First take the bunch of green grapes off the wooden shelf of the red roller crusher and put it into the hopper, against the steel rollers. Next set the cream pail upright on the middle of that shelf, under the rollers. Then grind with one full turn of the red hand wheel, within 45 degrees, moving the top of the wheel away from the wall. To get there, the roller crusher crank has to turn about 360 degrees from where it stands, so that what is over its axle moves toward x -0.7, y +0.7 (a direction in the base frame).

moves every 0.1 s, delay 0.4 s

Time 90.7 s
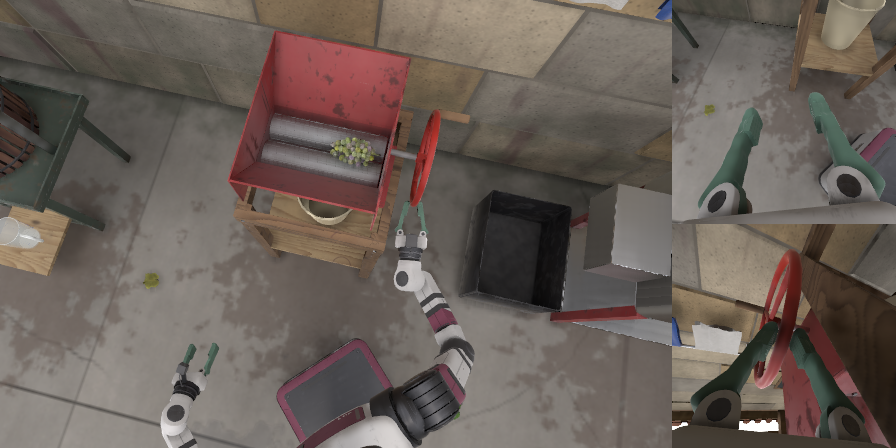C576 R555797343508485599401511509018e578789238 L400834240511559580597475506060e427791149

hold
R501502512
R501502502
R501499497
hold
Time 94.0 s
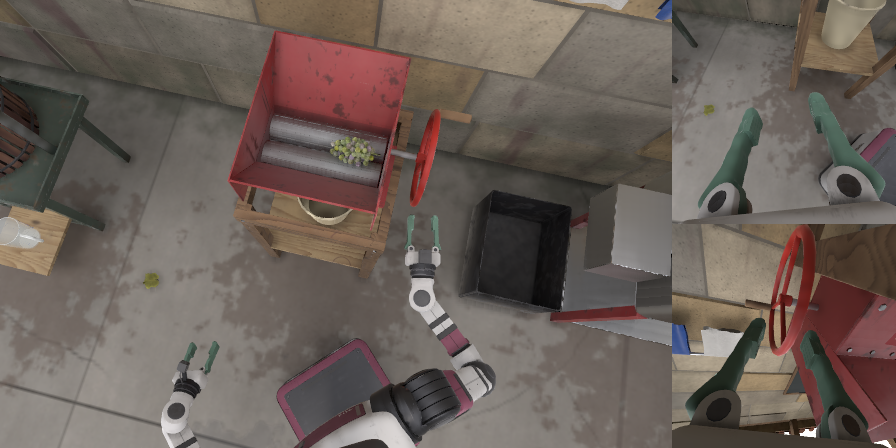C576 R558781328504499600400499504046e590784223 L401835241511560579597475506060e427791149

R496472515491502503500
R495474517490502502500
R495476518489503502500
R494478518488504502500
R495480518487504501500
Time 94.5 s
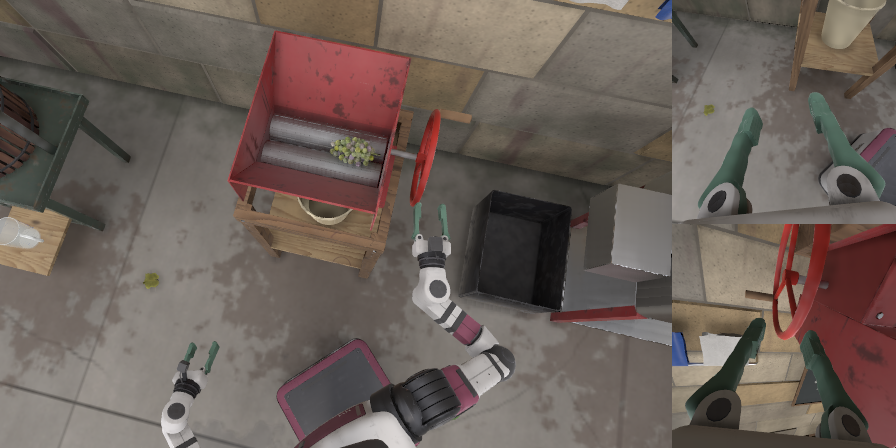C576 R559764331503510599400491504046e598774235 L401835241511560579597475506060e427791149

R496482518486503501500
R497484518486503502500
R499486517485502503500
R501488517484501504500
R504490516483501505500
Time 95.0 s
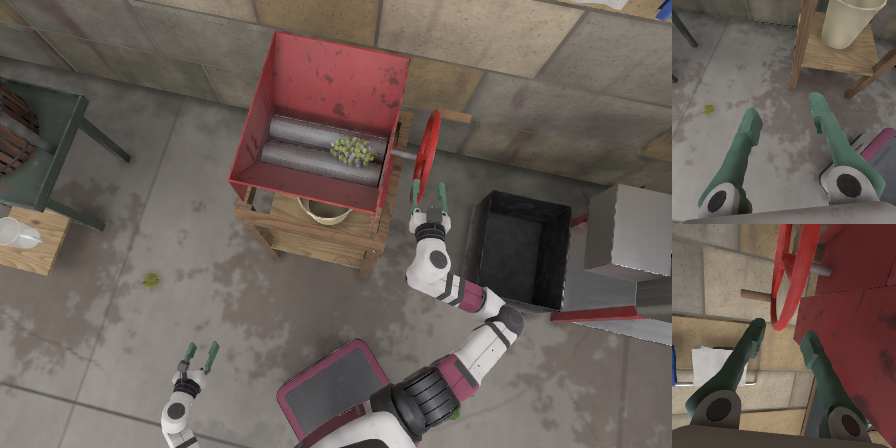C576 R556752340506530595401490510046e599757259 L401835241511560579597475506060e427791149

R506493516483500506500
R507498517484499507500
R509504520485499508500
R507509522488499506500
R504513523493500503500
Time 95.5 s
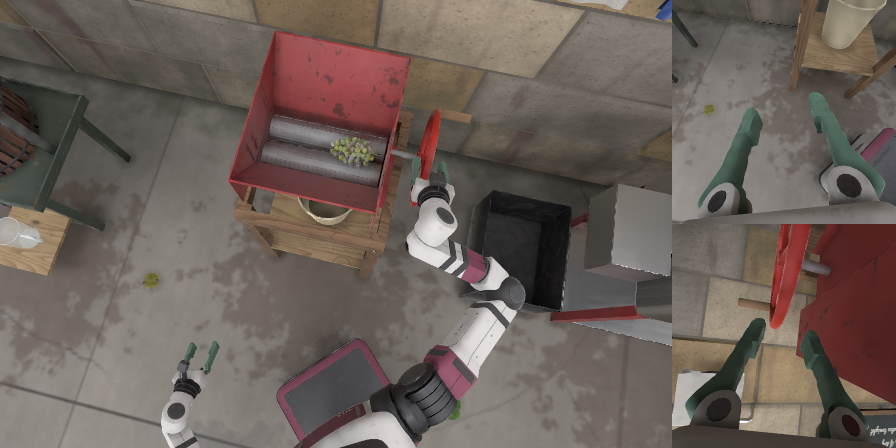C576 R556743351508559580402489517046e593741273 L401835241511560579597475506060e427791149

R502515522497501501500
R501516518499501500500
R501512512
hold
hold
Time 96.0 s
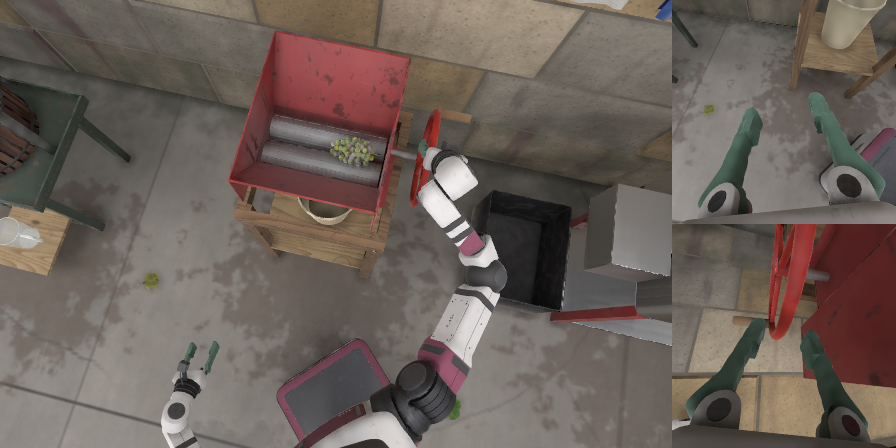C576 R560745363499578563403483519046e582740283 L401835241511560579597475506060e427791149

hold
R500500500500500500462
hold
hold
hold
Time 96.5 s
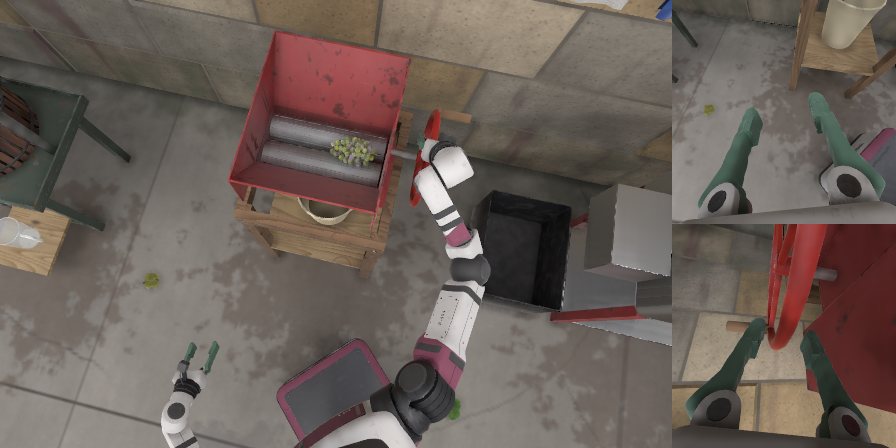C576 R560750368499579562404483520046e576743286 L400835241511560579597475506060e427791149

hold
hold
hold
hold
hold
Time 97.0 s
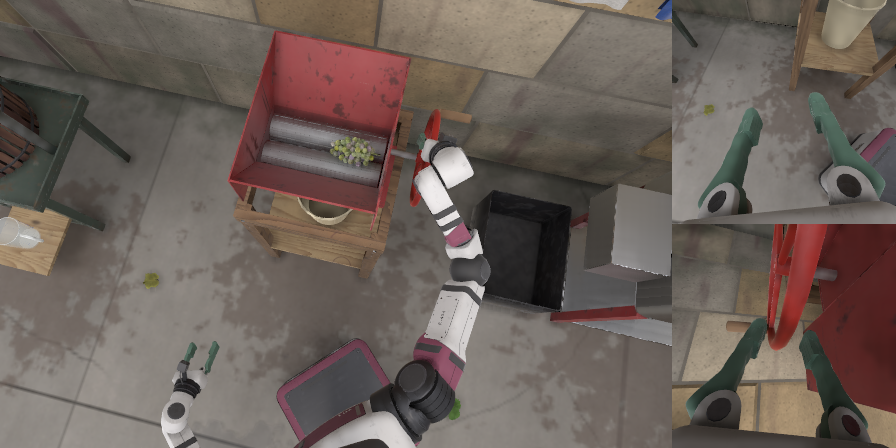C576 R560750368499579562404483520044e576743286 L401835241511560579597475506060e427791149

R498499500
hold
hold
hold
hold
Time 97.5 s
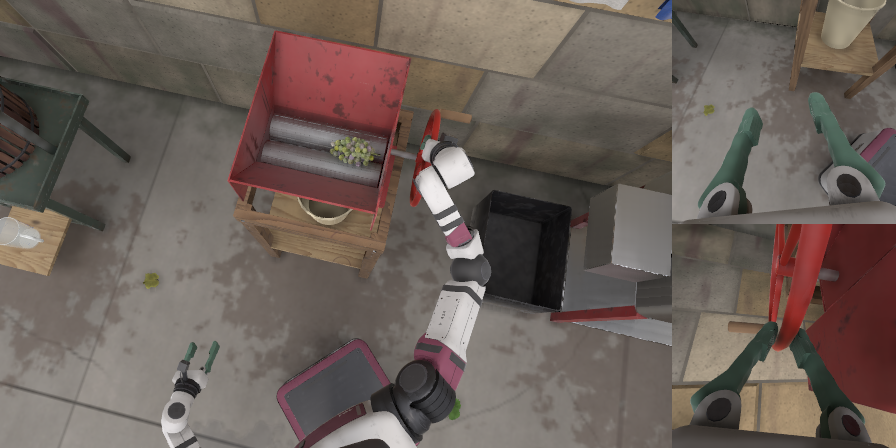C576 R560751368499579562404483520017e576743285 L401835241511560579597475506060e427791149

R495500489504499499500
R492503477508498497500
R490508464508496497500
R488514460508495496500
R488521461509496495500
R488525464510496495500
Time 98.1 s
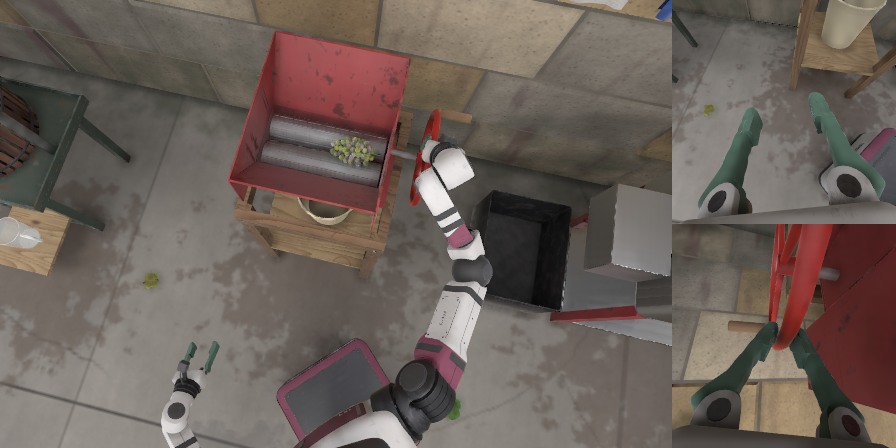C576 R560751368500576565404483520017e579743284 L401835241511560579597475506060e427791149

R489527470510495496500
R491527477509496496500
R493528481509497496500
R494530484509497496500
R495532487509497495500
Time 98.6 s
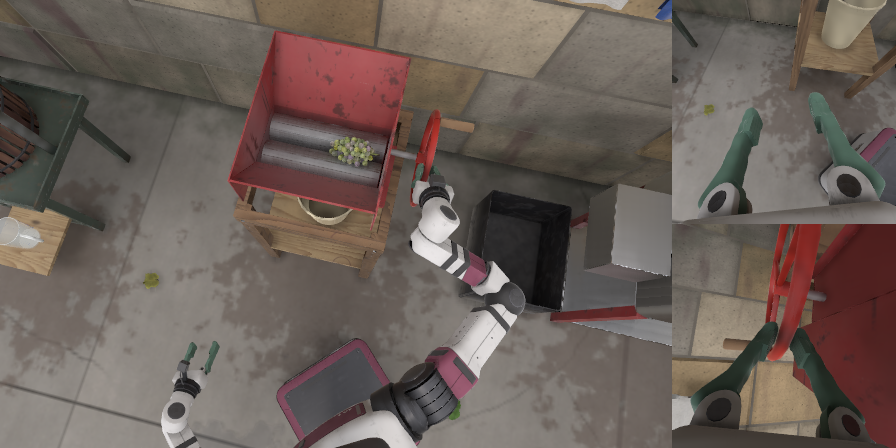C576 R556758351503560580401489512017e596749267 L401835241511560579597475506060e428791149

R496533491510498494500
R498535494510499494500
R499536498509499494500
R500535502509499494500
R500533505508499495500
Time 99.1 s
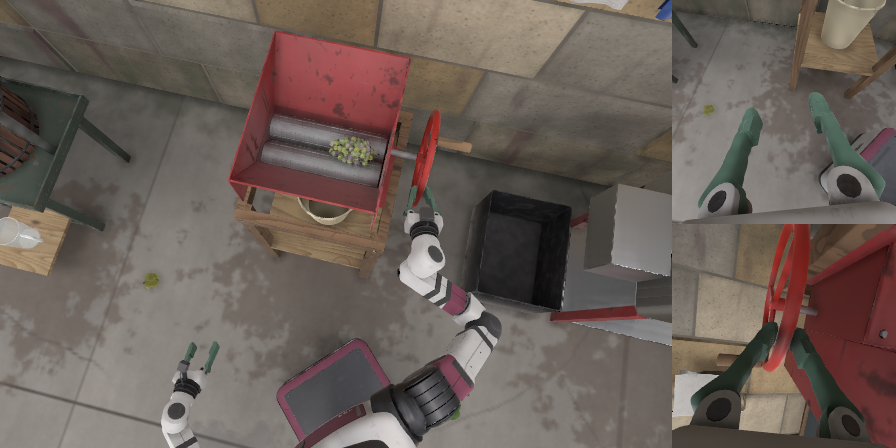C576 R554770342504539592400494507017e589775251 L401835241511560579597475505060e427791149

R501531507506499495500
R501529509504499496500
R501526511504499496500
R501524512504499496500
R501523513503499496500
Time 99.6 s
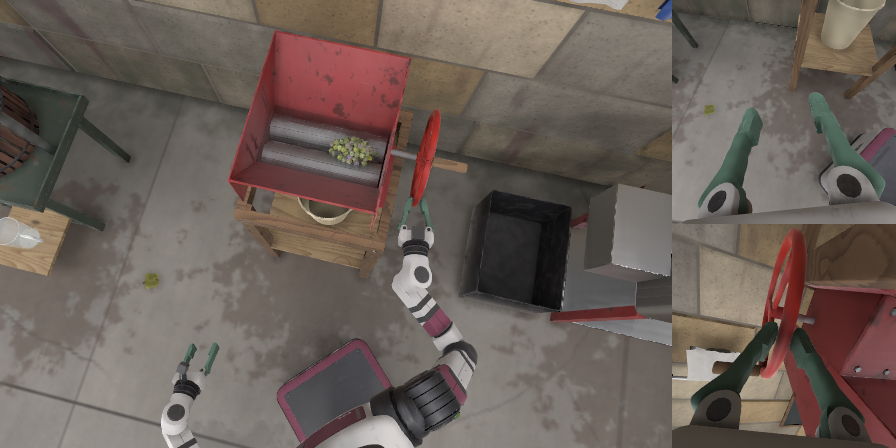C576 R554782339507515599400501507017e579789236 L401834240511559580597475505060e427791149

R501522514503499495500
R501522516504499495500
R502522517504499495500
R504521519505500495500
R505520521506501495500
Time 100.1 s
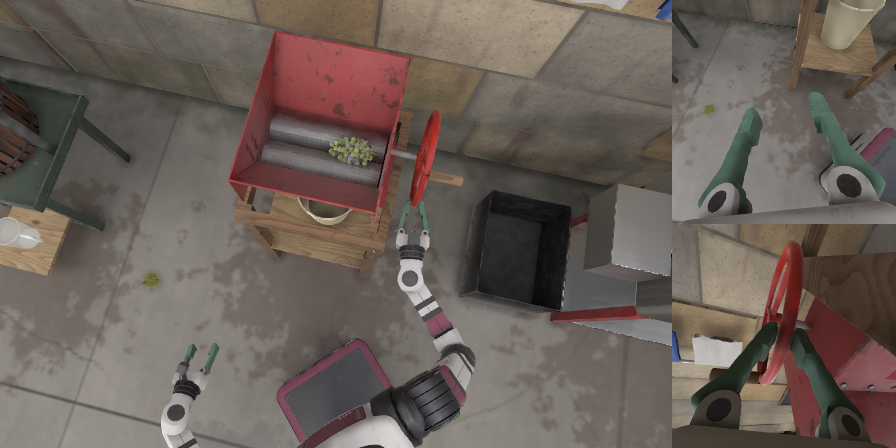C576 R554790341508500600400505508017e578790235 L400834240511559580597475506060e427791149

R504518522506500495500
R502514521505499495529
R501509517503500497500
L500501502
R500502512498500499500
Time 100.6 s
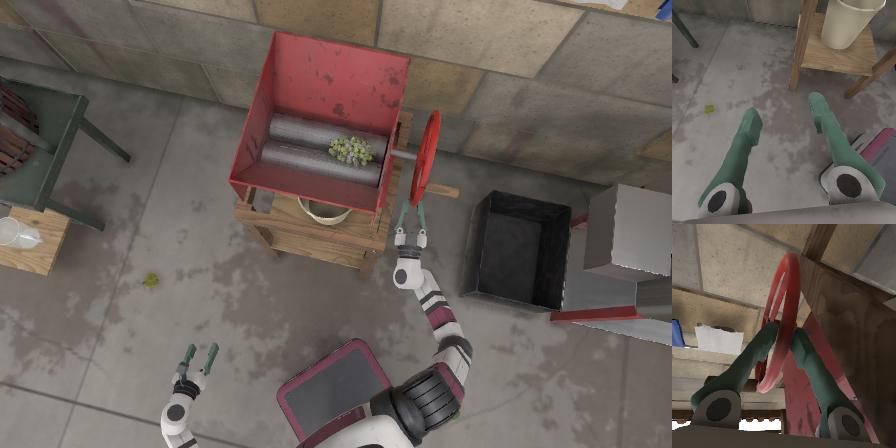C576 R555798344508484598401509510017e576789241 L400834240511559580597475506060e427791149

hold
hold
R501500497
hold
R501501499
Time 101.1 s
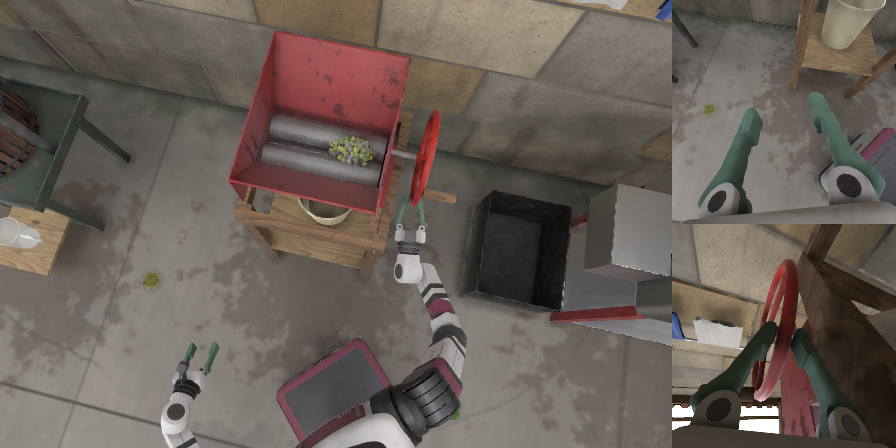C576 R555802349507477597401511510023e573788247 L400834241511560579597475506060e427791149

hold
hold
hold
R498500501
hold
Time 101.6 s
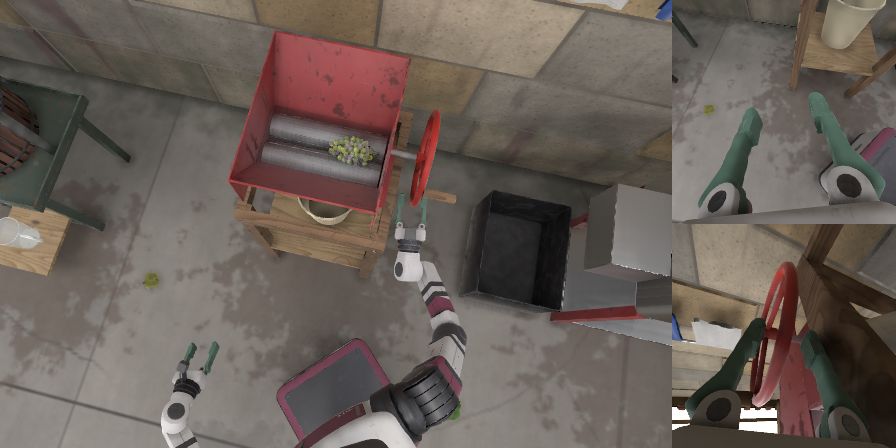C576 R556802350507478597401512510046e573788247 L401835241511560579597475506060e427791149

R499500498
R499500487498500500500
R498500475496500501500 L500500500
R497494469495500502500
R497486468494499503500
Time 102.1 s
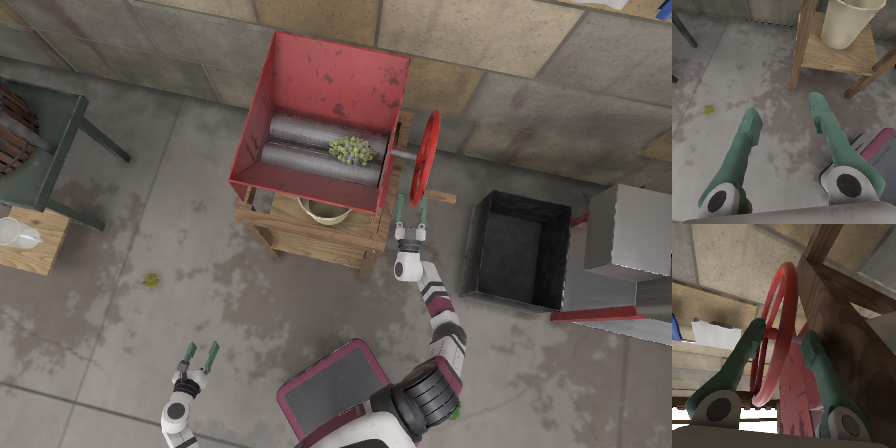C576 R555802350507478597401512510046e573788247 L401835241511560579597475506060e427791149

R500476472494499504500
R504469478495499505500
R506465484497499505500
R507464489498499504500
R508464493498499504500
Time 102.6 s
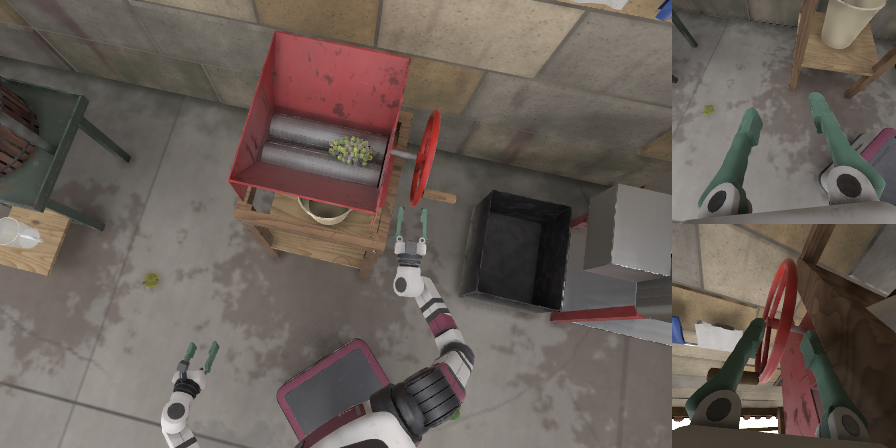C576 R555800339507485599401511509046e579790232 L400835241511560579597475506060e427791149

R507464495498500505500
R505464498497500505500
R504466502496500504500
R502468506494501504500
R500470509493501504500
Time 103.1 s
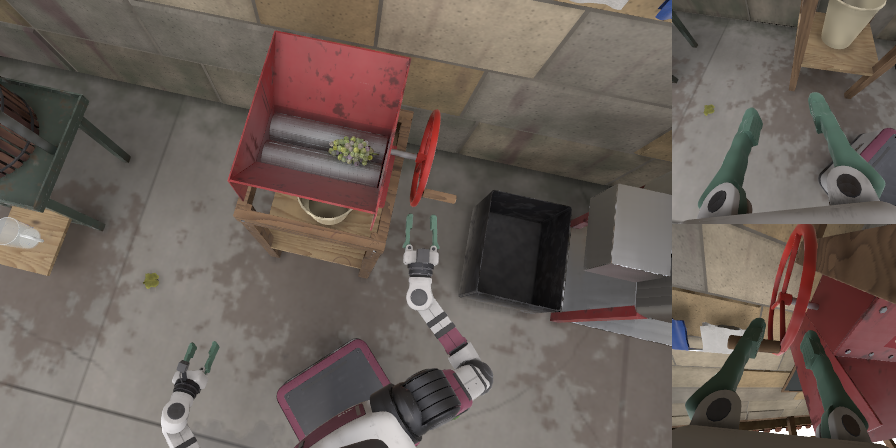C576 R558781328505496600400502505046e589785224 L400835241511560579597475506060e427791149

R498473514492502503500
R497476518490502502500
R496480520488503502500
R496482520488503502500
R496484520487503502500
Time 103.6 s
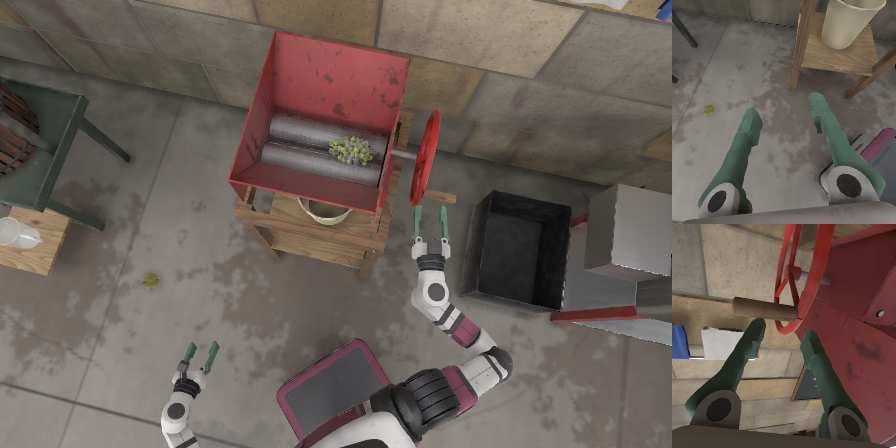C576 R559762330504507600400494504046e598775234 L400835241511560579597475506060e427791149

R497486520486503502500
R497487519485503502500
R499488518485503503500
R501489517484502504500
R502489516484501505500
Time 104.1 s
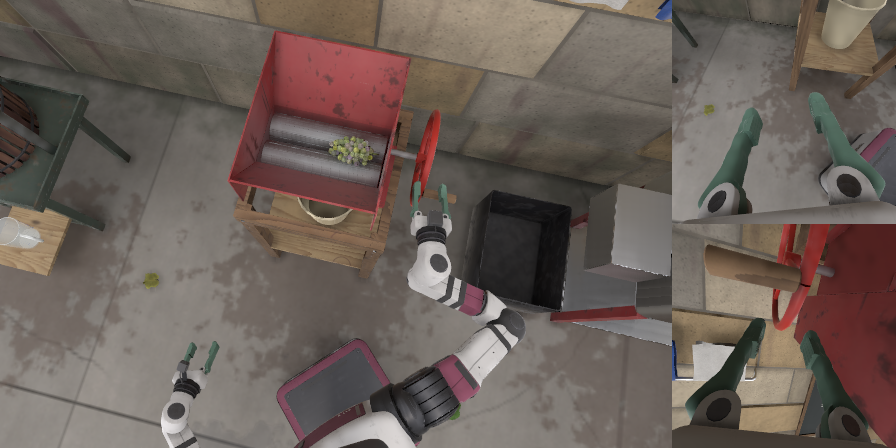C576 R557752339507527596401492509046e600758257 L400835241511560579597475506060e427791149

R504491515484500506500
R505494516483500507500
R506498518484499508500
R505504520486498508500
R504510522491500505500
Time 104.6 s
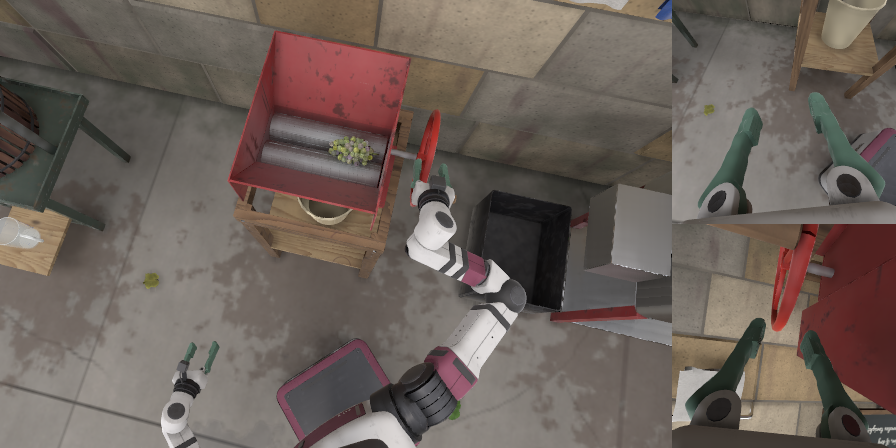C576 R557744351509557582402491517046e594743272 L400835241511560579597475506060e427791149

R503514523496501502500
R501515520498501500500
R501514515
R501509508
hold
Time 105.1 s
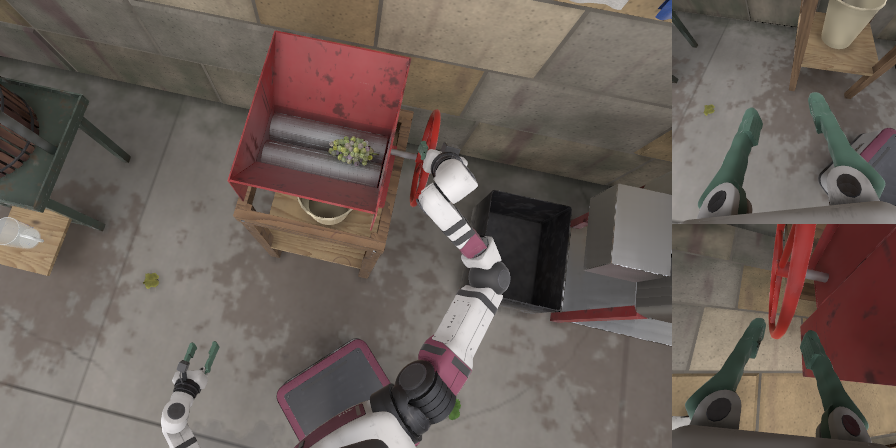C576 R559745361499577563403483519046e583739282 L401835241511560579597475506060e427791149

hold
R500500500500500500462
R500500500
hold
hold
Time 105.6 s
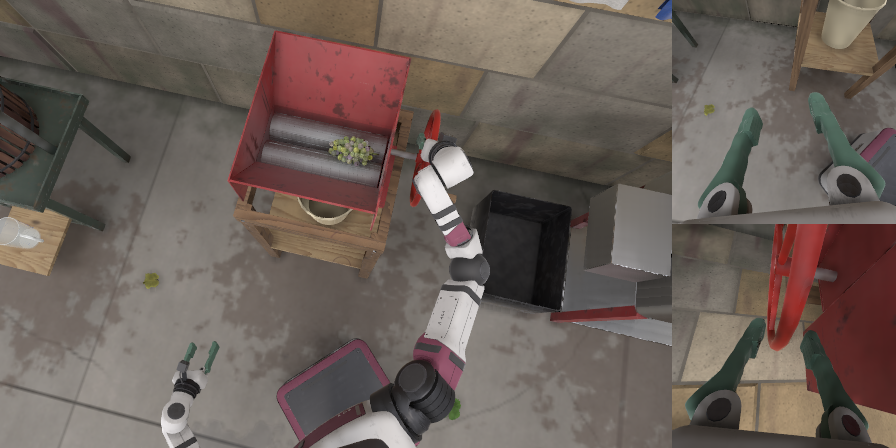C576 R560750368499579562403483520046e575743286 L400835241511560579597475506060e427791149

hold
hold
hold
hold
hold
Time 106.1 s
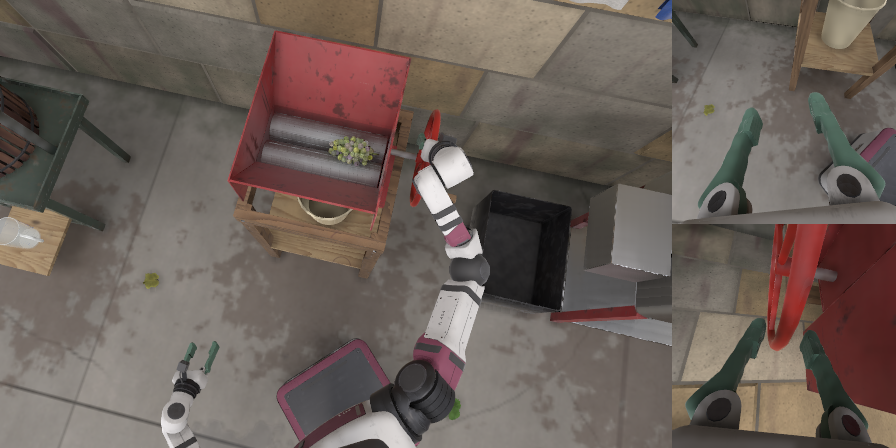C576 R560750368499579562403483520042e575743286 L400835241511560579597475506060e427791149

hold
R498499500
R497499500
hold
hold
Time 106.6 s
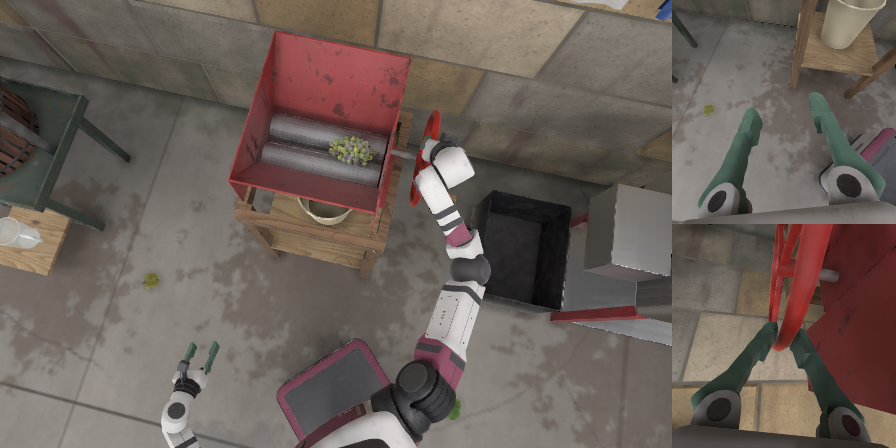C576 R560751368499579561404483520017e576743286 L401835241511560579597475506060e427791149

R495500489504499499500
R493502478508498498500
R490507466508497498500 L500500499
R489512462508496497500
R488518462509496495500
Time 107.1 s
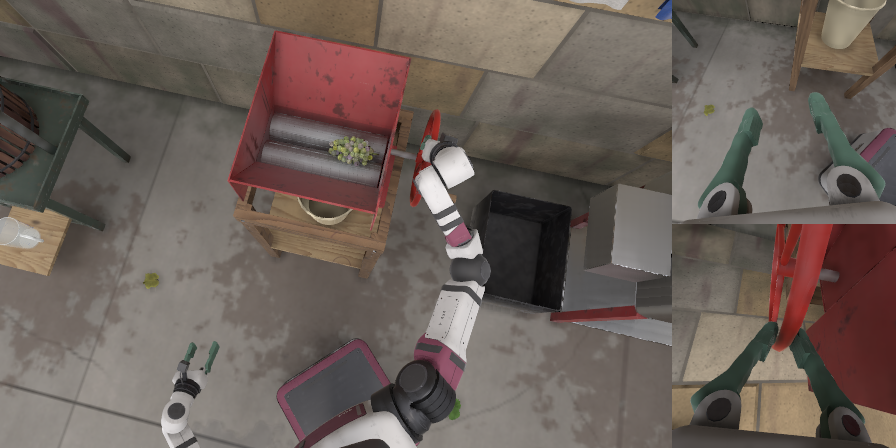C576 R560751368499579561404483520017e576743286 L401834241511560579597475506060e427791149

R488523464509496495500
R489525469509497496500
R491525475509498496500
R492525480509498497500
R493526483509498497500
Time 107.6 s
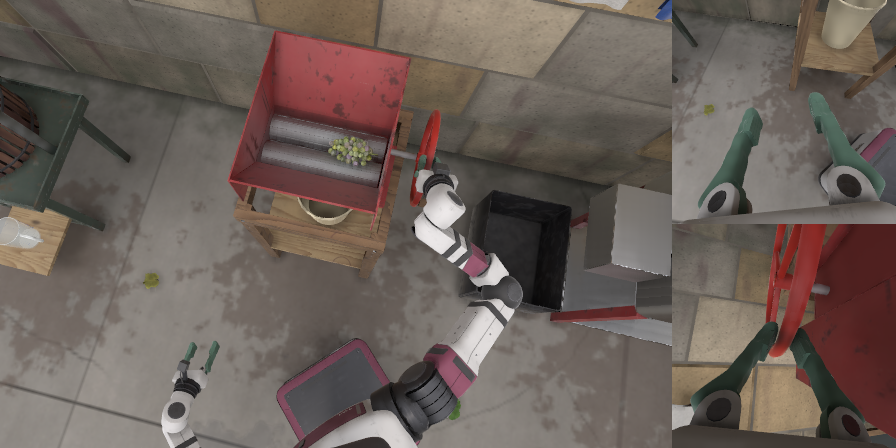C576 R557755355501564577402487513017e595745271 L401835241511560579597475506060e428791149

R494528486509499496500 L499500499
R496530489509499496500
R497532492510499496500
R498534495510500495500
R498534499509500495500
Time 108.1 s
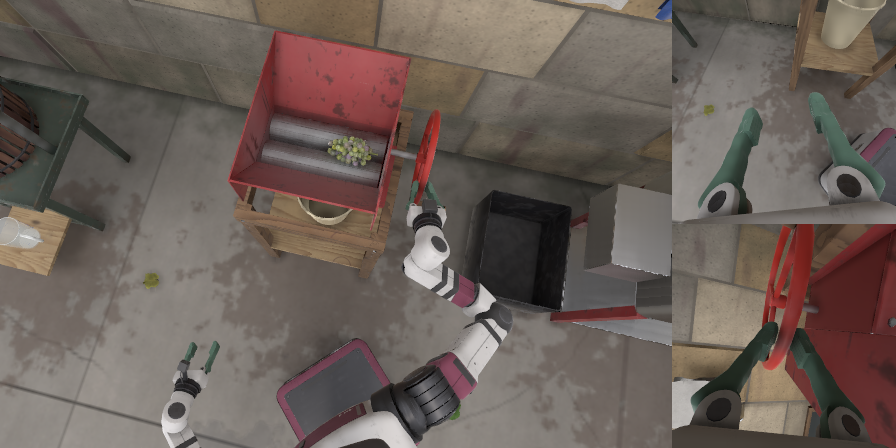C576 R555767344503546589400493507017e593767257 L401835241511560579597475505060e427791149

R499532502508500496500
R500530505507500497500
R500529507506500497500
R501528509505500497500
R501526511504500498500
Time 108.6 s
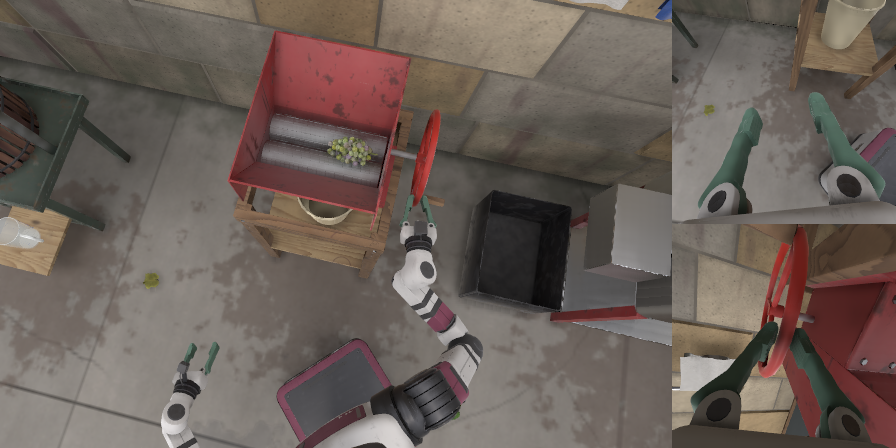C576 R554779340506523597400501506017e581787239 L401834240511559580597475506060e427791149

R502523512503501498500
R502522514503500498500
R502521515504500498500
R502521515503499498529
R501517514
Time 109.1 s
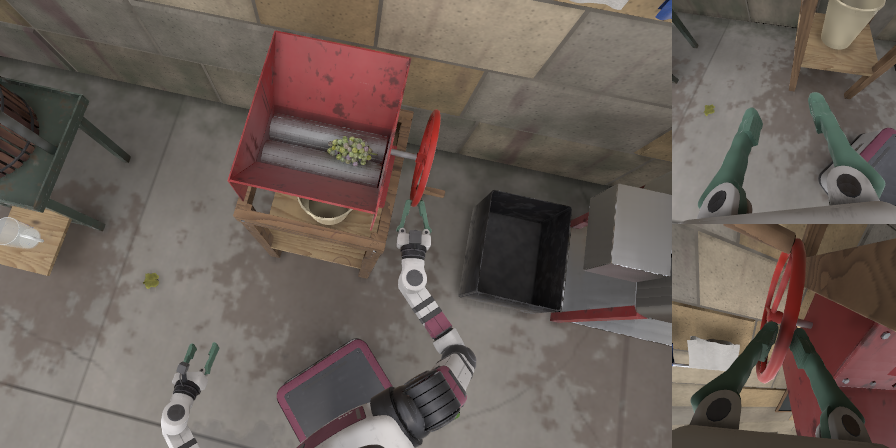C576 R554788340508505600400506507017e578790234 L401834240511559580597475506060e427791149

hold
R500509511497499500500
hold
hold
hold
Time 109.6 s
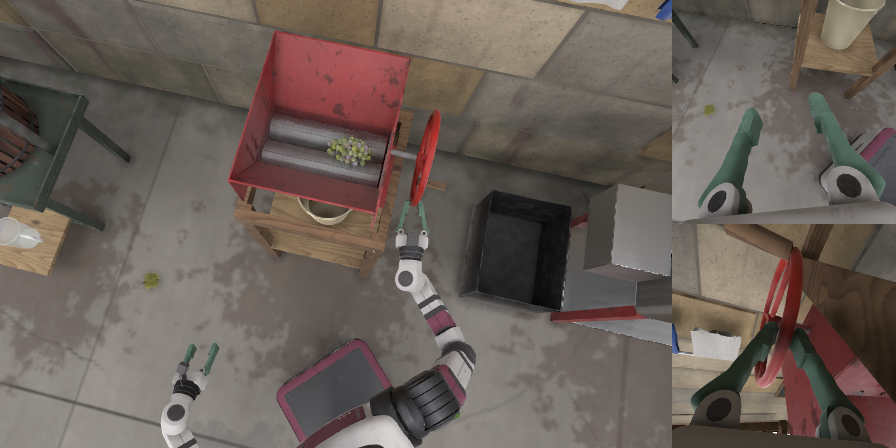C576 R554794342508494600401509508017e578789236 L400834240511559580597475506060e427791149

R502501499
hold
R501500500
hold
hold
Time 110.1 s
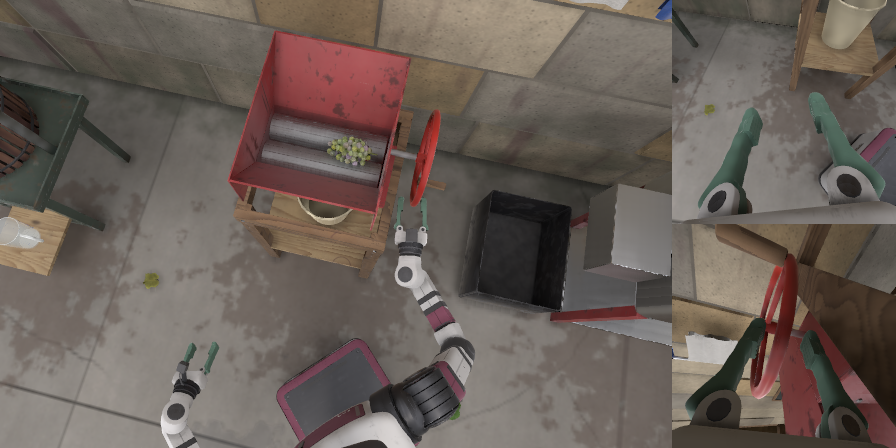C576 R554795344507497600401509507046e578789238 L400835241511560580597475506060e427791149

hold
R498500501
R498500499
R498500488
R498501477500500500540
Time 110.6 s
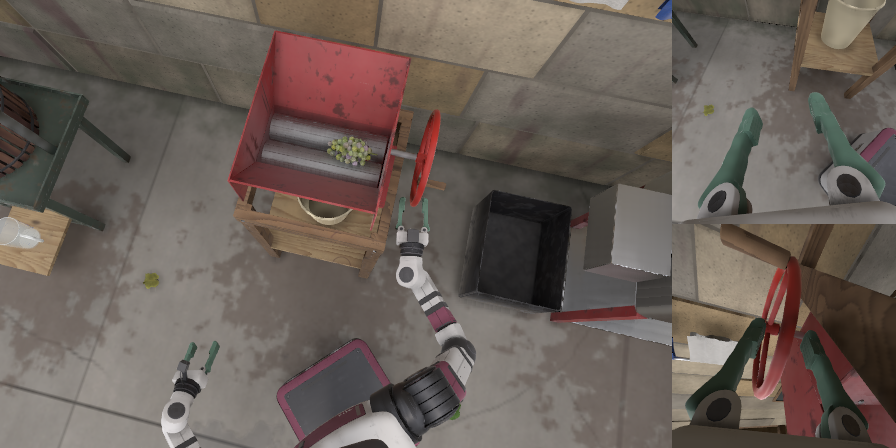C576 R555796344507497600401509507046e579789237 L401835241511560579597475505060e427791149

R497502467500500500540
R496502461500500500540
R496502462500500500540
R497501466501500500540
R498500472501500500540
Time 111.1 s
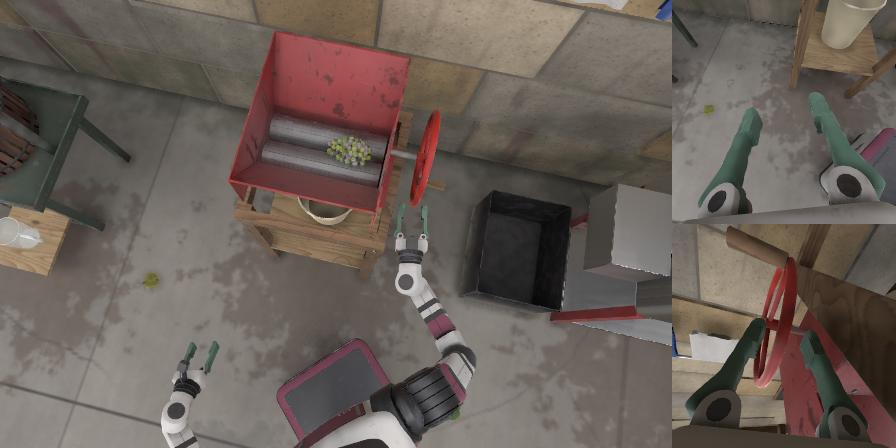C576 R554796337507497600401509507046e579790233 L401835241511560579597475506060e427791149

R499499479501500500539
R499499489
hold
hold
hold
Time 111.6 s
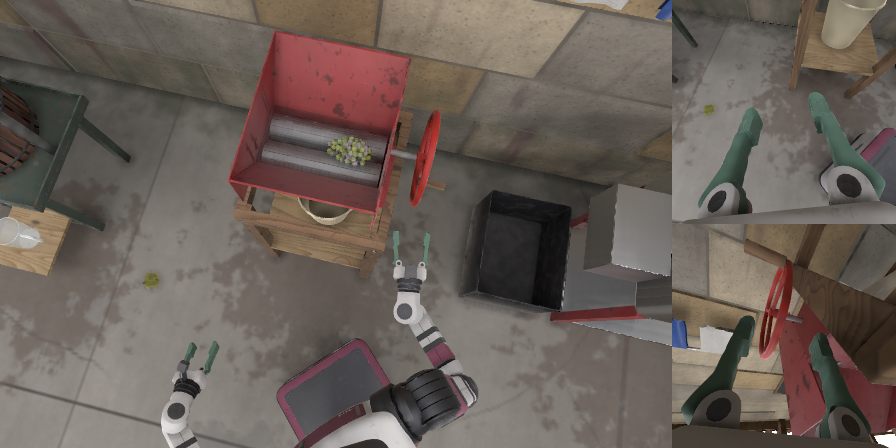C576 R553797319507497600401508508074e579791214 L401835241511560579597475506060e427791149

hold
hold
hold
hold
R501500500
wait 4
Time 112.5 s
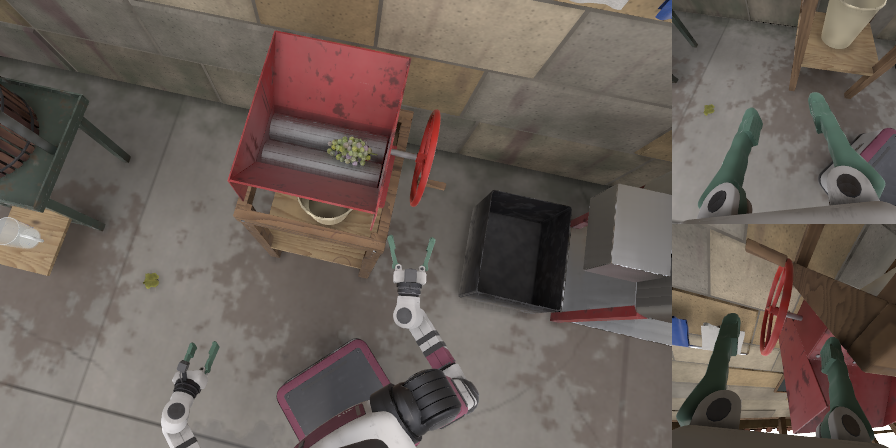C576 R552797317507496600401508508100e579790212 L401835241511560579597475506060e427791149

hold
hold
hold
hold
hold
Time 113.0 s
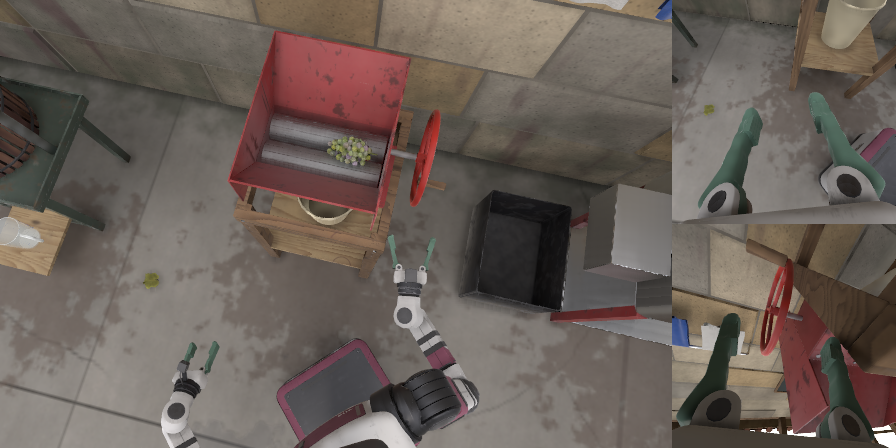C576 R553797317507496600401508508100e579790212 L401835241511560579597475506060e427791149

hold
hold
hold
hold
hold
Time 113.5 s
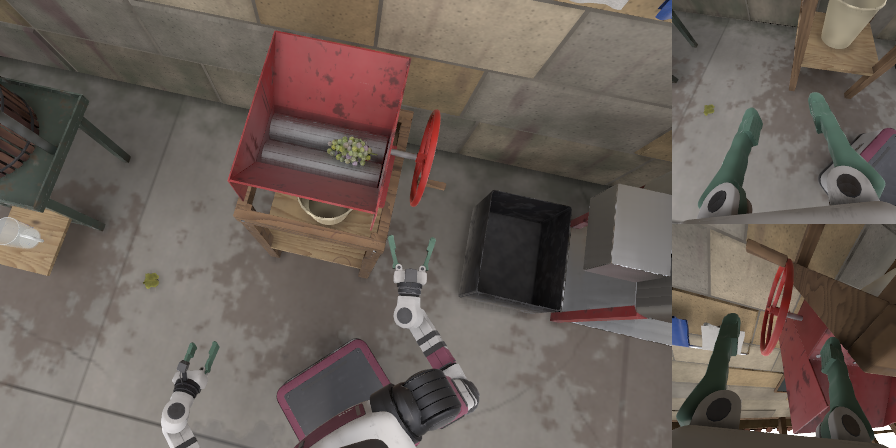C576 R553797317507496600401508508100e579790212 L401835241511560579597475506060e427791149

done
